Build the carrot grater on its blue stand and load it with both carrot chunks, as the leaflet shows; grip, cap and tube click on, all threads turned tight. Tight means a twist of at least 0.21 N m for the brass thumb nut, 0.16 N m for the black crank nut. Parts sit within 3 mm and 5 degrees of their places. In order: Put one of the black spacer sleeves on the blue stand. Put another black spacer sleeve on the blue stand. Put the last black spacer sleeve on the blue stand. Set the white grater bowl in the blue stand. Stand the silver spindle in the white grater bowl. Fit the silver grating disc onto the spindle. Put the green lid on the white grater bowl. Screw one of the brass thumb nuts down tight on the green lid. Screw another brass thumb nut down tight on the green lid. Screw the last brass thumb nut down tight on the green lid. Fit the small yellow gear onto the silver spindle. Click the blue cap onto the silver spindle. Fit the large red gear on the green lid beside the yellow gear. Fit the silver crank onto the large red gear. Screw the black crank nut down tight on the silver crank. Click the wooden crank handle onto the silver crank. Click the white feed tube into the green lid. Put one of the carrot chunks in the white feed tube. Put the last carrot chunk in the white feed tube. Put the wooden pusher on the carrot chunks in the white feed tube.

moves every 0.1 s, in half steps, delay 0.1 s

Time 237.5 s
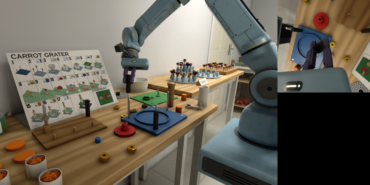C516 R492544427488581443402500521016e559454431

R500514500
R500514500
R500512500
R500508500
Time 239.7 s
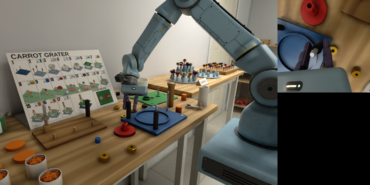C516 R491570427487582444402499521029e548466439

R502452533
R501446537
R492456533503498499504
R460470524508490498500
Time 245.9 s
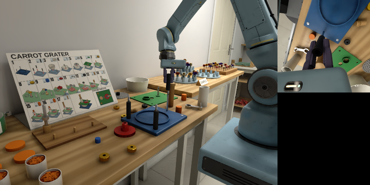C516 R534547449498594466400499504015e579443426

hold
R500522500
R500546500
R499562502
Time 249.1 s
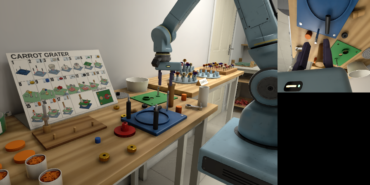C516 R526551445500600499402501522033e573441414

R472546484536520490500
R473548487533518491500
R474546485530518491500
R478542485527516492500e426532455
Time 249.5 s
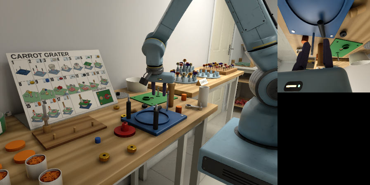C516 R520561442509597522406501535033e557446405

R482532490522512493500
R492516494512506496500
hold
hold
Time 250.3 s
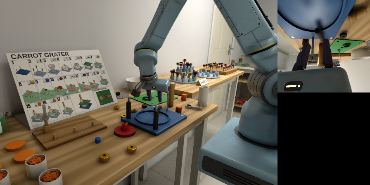C516 R517564441519594528408507539033e550450402

R504538508491498484500
R510552509
R518552510
R519542508498500499500
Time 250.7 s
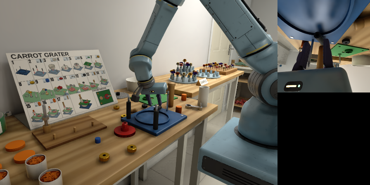C516 R520573443525594525409515538033e543456406

R514532507
R507516504500500500500
R502504501
hold
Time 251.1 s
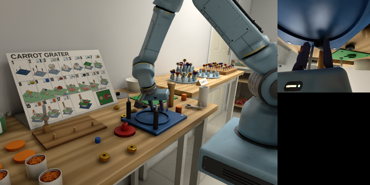C516 R521577444526594524409516538033e540458407

R500500500500500500477
hold
R501500498
hold
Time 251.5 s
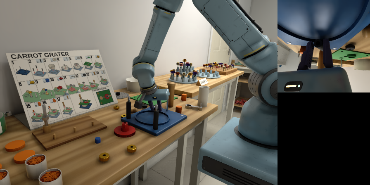C516 R521577443526594524409516538017e540458407

hold
hold
hold
hold
R502476501493492503500
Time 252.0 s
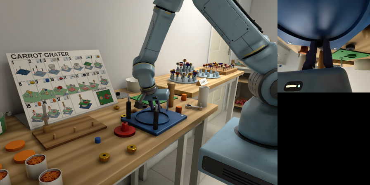C516 R521577443526594524409516538016e540458407

R503452502487484505500
R508436503476472510500
R507436500466462511500
R509438501460458509500
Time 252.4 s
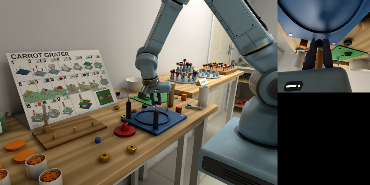C516 R522567444518597515403514521016e556448414

R509442501459456506500
R510446499460456502500
R513448499460454499500
R516450501456450494500
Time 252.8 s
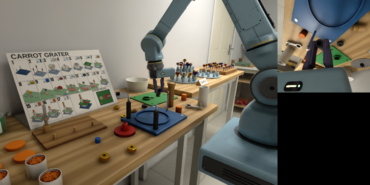C516 R525554444513599490402511485016e569445423

R518450502455446489500
R521454502453444483500
R524456504452440478500
R527464506454436469500
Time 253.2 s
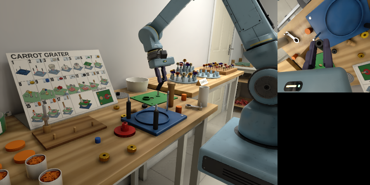C516 R529543444530589466417507444016e570448432

R526474508460436463500
R525484510465438459500
R525492512469438457500
R519502511479448464500
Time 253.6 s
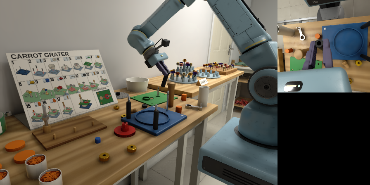C516 R535538446568565465453502412016e559457439

R512506508489462473500
R507506504494478484500
hold
R502500501
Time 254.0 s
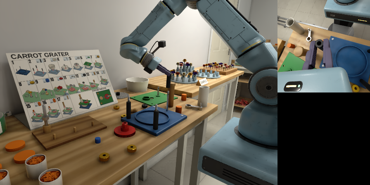C516 R537539447584550478475499403016e554461439

hold
hold
R500506500
R500512500
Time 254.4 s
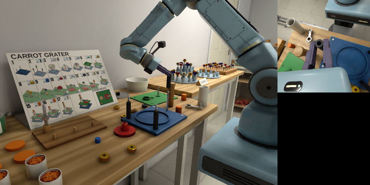C516 R537539447584550478475500403016e554461439

R500516500
R500514500
R500514500e499510512
R500512500
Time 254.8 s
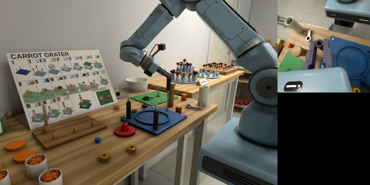C516 R537542447584550478475500403016e553463440

R500508500
R500502500
hold
hold
R500522500
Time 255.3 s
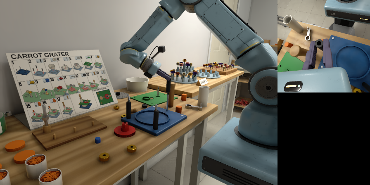C516 R537543447584550478475500403016e553464441

R500546500
R500558500498500499500
R500562500
R500564500
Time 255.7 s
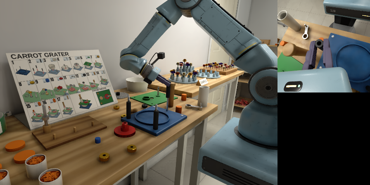C516 R537553447584549478475499403016e548471445

R500560500
R501548498
R500532500499500502513
R500514500
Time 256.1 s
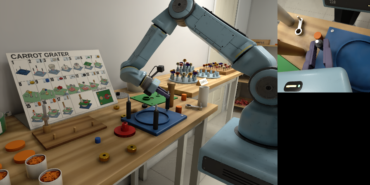C516 R537565447584549478475499403016e545477449

hold
hold
hold
hold
R477488502
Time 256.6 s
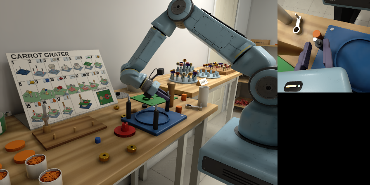C516 R537566447584550478475498403029e545477449

R458476505
R453474512502498501500
R460478524502498504500e492504497
R463482552505494513500
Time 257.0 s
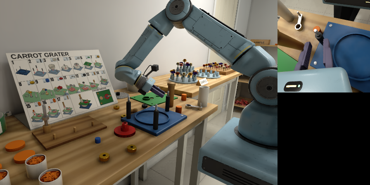C516 R529561449584551479476499403029e542478446

R463488584510488521496
R466490605511484527500
R464494614510482531500
R466498619511482534500
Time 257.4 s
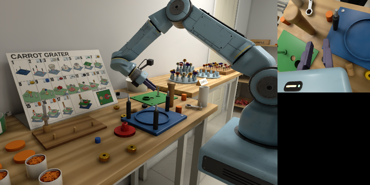C516 R521558468575565490485502401025e545478449

R464500618511482534500e521514533
R462502621509480533500e522522539
R463506620509480533500
R461508616508480534500
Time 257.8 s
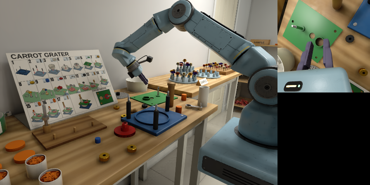C516 R514558494558581504497507400025e548482456

R459508617507478536500
R463512612504480534500
R465512602503482531500
R471512582503484524500
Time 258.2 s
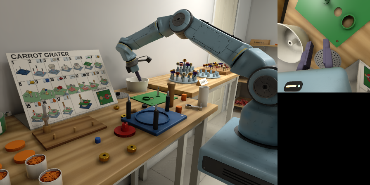C516 R506560519535593514509512401025e551492465

R481510557502488518500
R489506531
R497502512502498504500
hold
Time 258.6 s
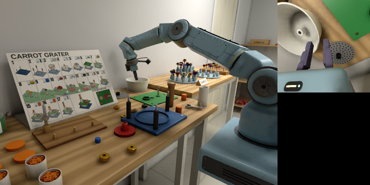C516 R503562529524596518514515402025e551497467

hold
R507518507
R514534514
R519544518
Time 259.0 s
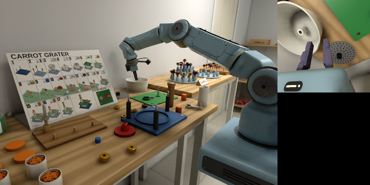C516 R504564530523595519514516402025e552498469

R518542517e515524520
R511536512e512522515
R508526510
R502510504
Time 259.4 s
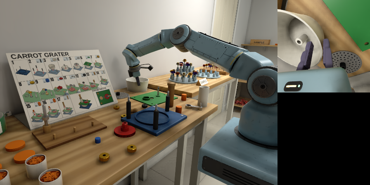C516 R507573533523596518514515402025e554502472

hold
hold
R500500500500500500475
hold
